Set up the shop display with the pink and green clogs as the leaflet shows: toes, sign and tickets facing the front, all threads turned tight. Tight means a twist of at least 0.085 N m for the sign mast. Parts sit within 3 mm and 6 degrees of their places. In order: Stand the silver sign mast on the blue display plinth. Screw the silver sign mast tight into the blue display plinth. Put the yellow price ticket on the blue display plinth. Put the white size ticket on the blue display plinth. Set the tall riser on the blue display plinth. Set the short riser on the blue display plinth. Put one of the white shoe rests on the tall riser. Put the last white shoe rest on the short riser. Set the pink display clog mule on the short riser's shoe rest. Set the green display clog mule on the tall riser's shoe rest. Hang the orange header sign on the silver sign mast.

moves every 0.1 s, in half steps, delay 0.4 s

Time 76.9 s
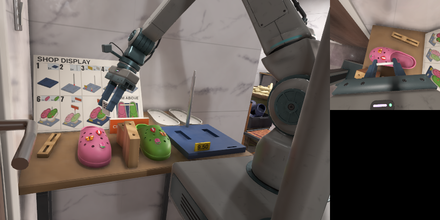C515 R460549423461586467434499575043e536442404

R608506522500462500500
R606508523500464500500
R606512523498464499500
R606516523498464499500
R605520521500464500500
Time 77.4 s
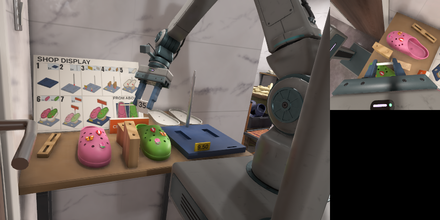C515 R488547429474586456413500550043e547439406

R605524521500464500500
R603528521499464498500
R603532521499466498500
R603532519500466500500
R603534519500466500500
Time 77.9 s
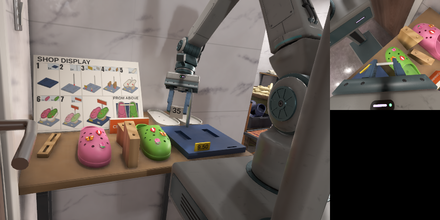C515 R516551435489586451402499519043e555440410

R601534522500466500500
R600534522499466498500
R600534522501466498500
R597536521502468499500
R577538516500474500500
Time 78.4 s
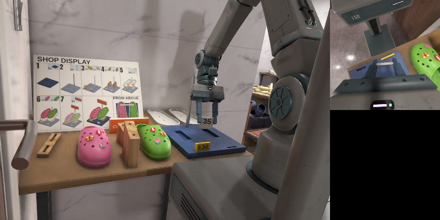C515 R544560441506586450401499487043e561443416

R553538510500482500500
R524534506
R507526502e506514515
R501512502502498499500e504508507
R500504500
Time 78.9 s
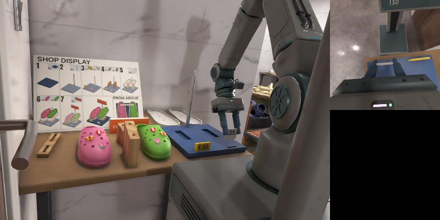C515 R568570447519586453408499461043e567448423

R498500499500500500500
hold
hold
hold
hold
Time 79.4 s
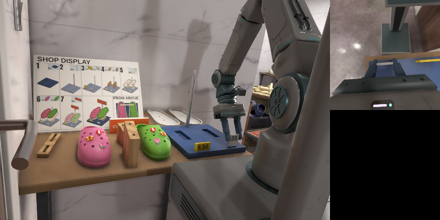C515 R570575447521587455409500458043e568451426

R500504500
R500508500
R500512500
R500512500
R500510500502500501500
R500510500
R500498500500500500500
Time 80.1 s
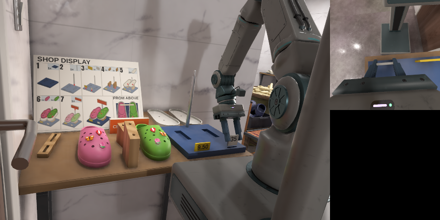C515 R569576447521586454409500459043e568452427

hold
hold
hold
hold
hold
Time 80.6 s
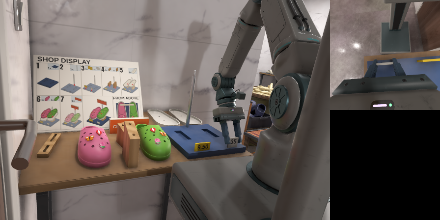C515 R570578447520587455409500459043e568453428

R500502500
R500504500
R500504500
R500506500
hold
hold
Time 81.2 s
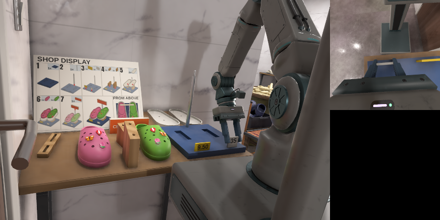C515 R569577447520587454409500459043e568452427

hold
R500502500
R500504500
R500504500
R500504500
R500506500
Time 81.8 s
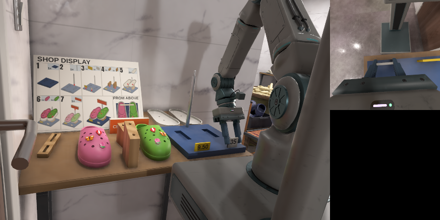C515 R569578447521587455409500459043e568453428

R500506500
R500504500
R500504500
R500504500
R500504500
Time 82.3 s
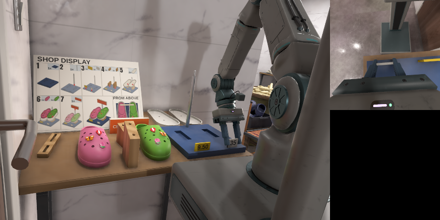C515 R569579447520587454409500459043e568454429

R500506500
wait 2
R500504500
R498504499
R498504501
R501504502
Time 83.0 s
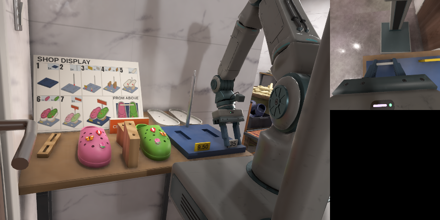C515 R569580447520586454409500459043e568454429

hold
R502506499
hold
R502504499
R501504498
R501504496
R499504496
R498504499
R496506499
hold
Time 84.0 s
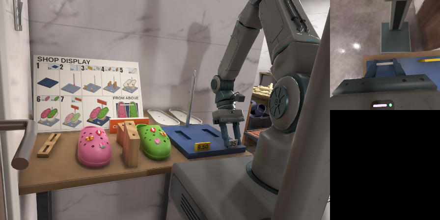C515 R570580447520587454409500459043e568454429

R496504501
R495504504
hold
R497506503
R497506505
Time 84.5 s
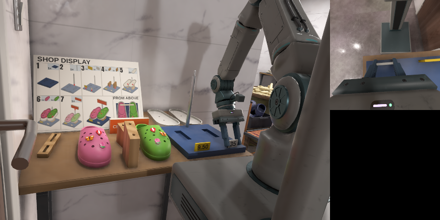C515 R570580447521586454409500459043e568454429

R498506507
R500504506
R502504506
hold
R504506505
hold
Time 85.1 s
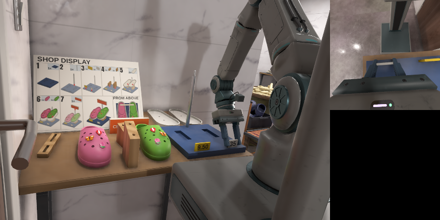C515 R569580447521586453409500459043e568455430

R505504503
R504504501
R504506499
R501504498
R503504495
R500504494
R500506494
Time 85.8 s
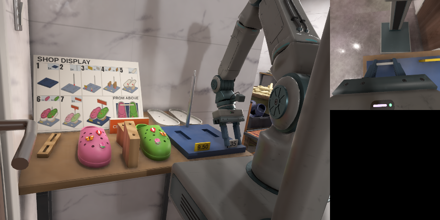C515 R570580447520587454409499459043e568455429

R496506495
R496504493
R494506493
R494506493
R493506496
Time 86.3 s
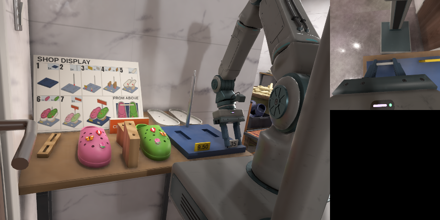C515 R570580447520587455409500459043e568454429

R491506496
R489504497
R487506497
R489506499501498502500
R494506502
R498506501501498502500
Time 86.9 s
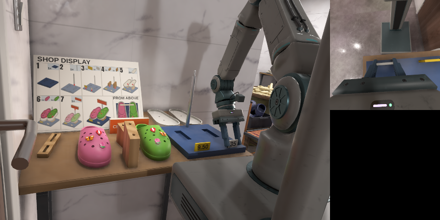C515 R570580447521587455409500459043e567454429

R501506502501496502500
R504504501
R504504501501500502500
R504504501501502502500
R504506501502504499500
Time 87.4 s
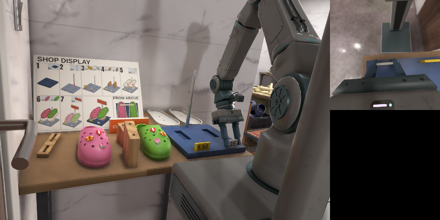C515 R569580447522586454409500458043e567454429

R504506499502506499500
R502504499
R503504503
hold
R505506505
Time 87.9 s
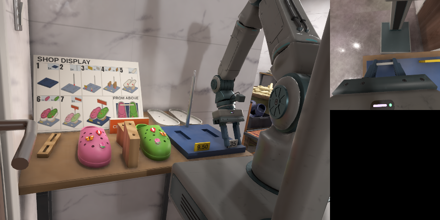C515 R570580447520587455409499458043e568454429

hold
R506506507
R508504508
R511504509
R510504506500500500500
R504504501
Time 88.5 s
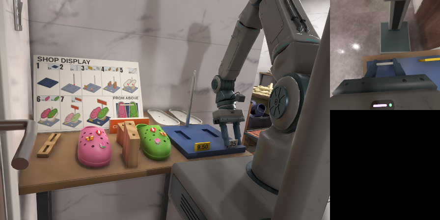C515 R570580447519587454408499460043e568454429

R501502498
R499498496
R498498494
R498502494500498500500
R499504496
